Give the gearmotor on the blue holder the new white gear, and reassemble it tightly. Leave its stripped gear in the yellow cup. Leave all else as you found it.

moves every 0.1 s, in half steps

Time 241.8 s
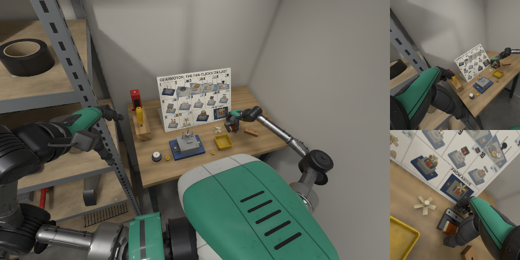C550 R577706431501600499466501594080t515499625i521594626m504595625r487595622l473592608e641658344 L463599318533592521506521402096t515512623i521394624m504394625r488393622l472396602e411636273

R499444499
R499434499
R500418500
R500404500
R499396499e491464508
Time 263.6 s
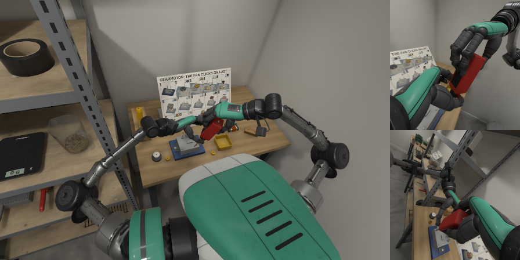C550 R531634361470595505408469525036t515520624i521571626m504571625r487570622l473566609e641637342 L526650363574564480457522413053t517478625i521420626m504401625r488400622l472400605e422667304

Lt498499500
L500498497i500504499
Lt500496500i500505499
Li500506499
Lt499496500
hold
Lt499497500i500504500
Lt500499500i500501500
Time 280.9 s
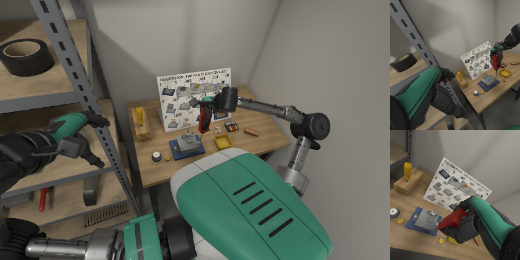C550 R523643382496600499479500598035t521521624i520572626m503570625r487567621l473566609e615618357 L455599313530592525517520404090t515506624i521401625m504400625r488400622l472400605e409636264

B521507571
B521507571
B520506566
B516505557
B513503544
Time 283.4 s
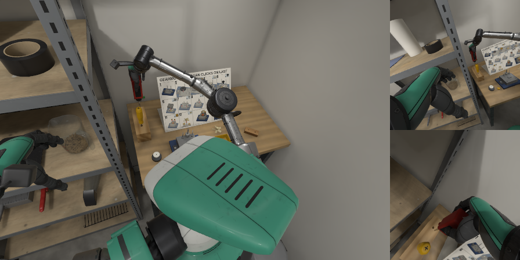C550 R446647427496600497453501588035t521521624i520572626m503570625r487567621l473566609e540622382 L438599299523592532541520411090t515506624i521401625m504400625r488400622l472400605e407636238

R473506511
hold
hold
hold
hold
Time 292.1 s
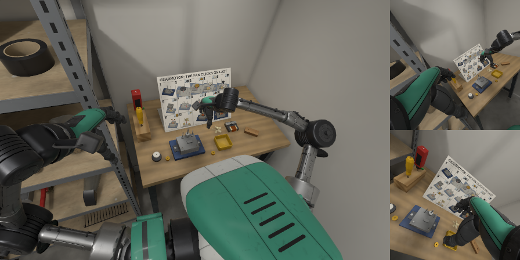C550 R528648386500600500472500596075t515502625i521592626m503592625r488592622l472593608e618619351 L465599317533592521505520402090t515506624i521401625m504400625r488400622l472400605e413636273

hold
hold
hold
hold
hold
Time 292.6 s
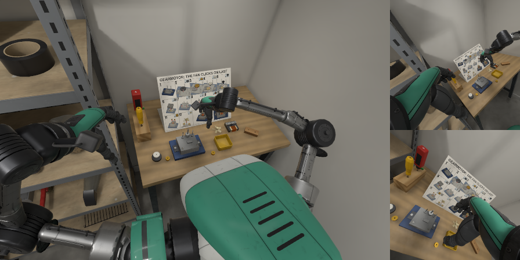C550 R528648386500600500472500596075t515502625i521592626m503592625r488592622l472593608e617619351 L464599318533592521505520402090t515506624i521401625m504400625r488400622l472400605e413636273

hold
R497518506497498508500t500497500i500503500m501503500r500504500l500503499
R494538508494498517500t500491500i500509500m501509500r500509500l500507497
R492558512490496525500t500487499i500512499m500513500r500513500l500510495
R491566517489496529500r500509500
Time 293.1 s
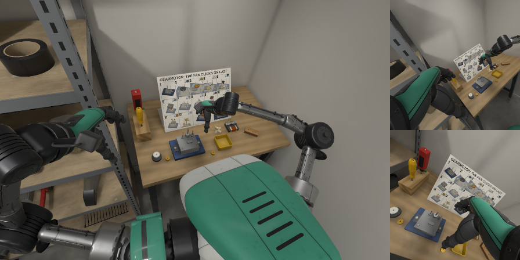C550 R526657388487599495470501595096t515491624i521603625m504602626r488603622l472601604e621625352 L464599318533592521505520402090t515506624i521401625m504400625r488400622l472400605e413636273

R489574518489496532500i500504499r500505500
R488574516489496532500e538554498
R489574515490496531500e533548494
R492572512490496528500
R494574508
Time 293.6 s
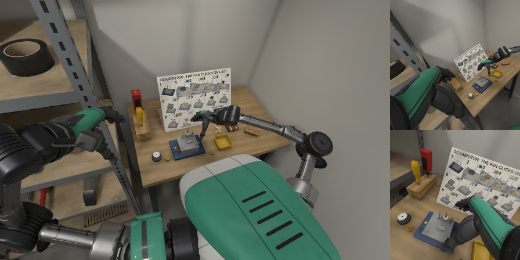C550 R522676392463592486466501594096t515488623i521605624m504605626r488606622l472603603e630639351 L464599318533592521505520402090t515506624i521401625m504400625r488400622l472400605e413636274

R496576504
R497564500
R500548500
R501526501
R500510500499500501500
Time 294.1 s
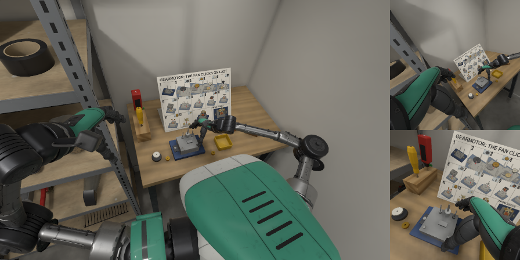C550 R522689392463592485466501594096t515488623i521605624m504605626r488606622l472603603e631645352 L464599318533592521505520402090t515506624i521401625m504400625r488400622l472400605e413636274

R500500500
hold
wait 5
R503500500
hold
hold
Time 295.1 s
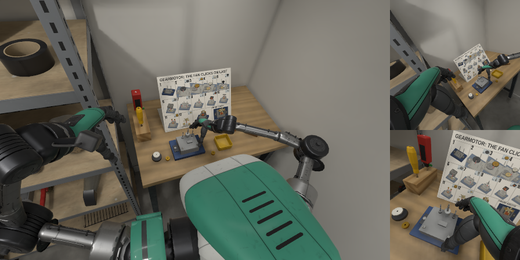C550 R522689392462591485466502594096t515488623i521605624m504605626r488606622l472603603e631646352 L464599318533592521505520402090t515506624i521401625m504400625r488400622l472400605e413636274

hold
R492520497
R483540494503500500500
R479548492
R481542491e484510509
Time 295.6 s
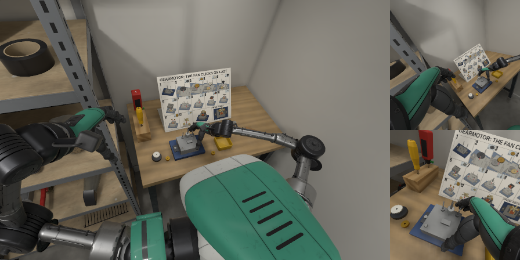C550 R519695391462592486466501594096t515488623i521605624m504605626r488606622l472603603e629648353 L464599318533592521505520402090t515506624i521401625m504400625r488400622l472400605e413636274

R483536494e485506508
R487530495
R493520495
hold
hold
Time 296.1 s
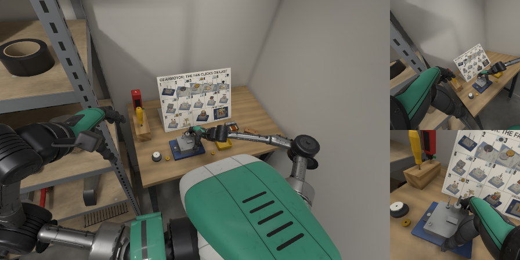C550 R516701390462592486466500594096t515488623i521606624m504605626r488606622l472603603e627650355 L464599318533592521505520402090t515506624i521401625m504400625r488400622l472400605e413636273

hold
Rt500507501i500497501m500498500r500498500l500498501
Rt500512501m500492500r500492500l500494503
Rt500513501m500489500r500489500l500490505
Rt499505500m500489500r500489500l500495502
Rt500509501i499491502m501500500r500499500l500501500
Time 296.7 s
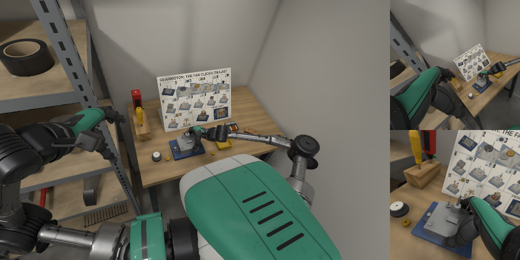C550 R516701390463592486466500594088t516497624i522604625m504597625r488597622l473594608e626650355 L464599318533592521505520402090t515506624i521401625m504400625r488400622l472400605e413636273

Rt501533500i499480504m501495501r500497500
Rt503555492i499470503m501489500r500494501
Rt503559488i499470502m500484500r500491501
R503502500500500500500t504558486i499469501m500482499l499501500
hold
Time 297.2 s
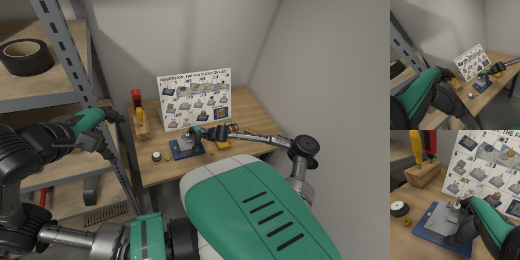C550 R516701390463592486465500594082t516501625i522598626m504598626r487598622l473595607e626649355 L464599318533592521505520402090t515506624i521401625m504400625r488400622l472400605e413636273

Rr501490501
hold
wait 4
R501496501
R501490501
R501486501
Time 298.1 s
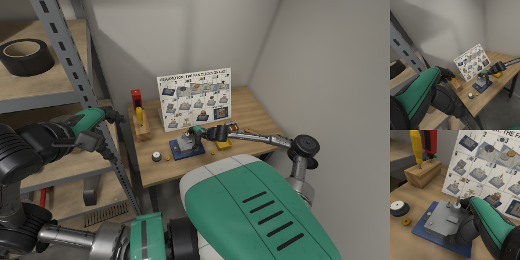C550 R516701390463592486465501594081t516501625i521598626m504598626r488598622l472596607e626649355 L464599318533592521505520402090t515506624i521401625m504400625r488400622l472400605e413636273

R501482501
R501474501
R501468501
R501462501
R501460501
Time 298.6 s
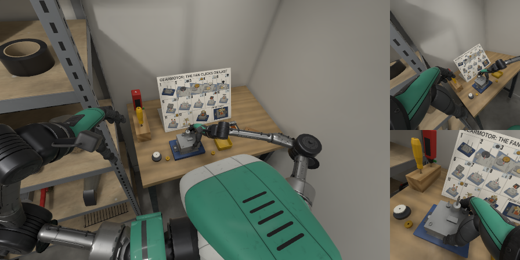C550 R516695390463592486465501594081t516501625i521598626m504598626r488598622l472596607e627647354 L464599318533592521505520402090t515506624i521401625m504400625r488400622l472400605e413636273

R500456500
R500454500t502558486i499471501
R499452501
R500456500e499480499
R500470500e499482499
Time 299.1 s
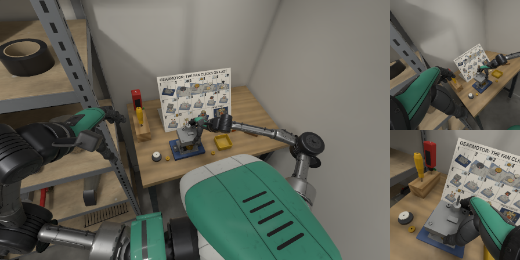C550 R516684390463592486466500594081t516502625i521598626m504598626r487598622l472596607e627643354 L464599318533592521505520402090t515506624i521401625m504400625r488400622l472400605e413636273

hold
hold
hold
hold
R500498497
hold
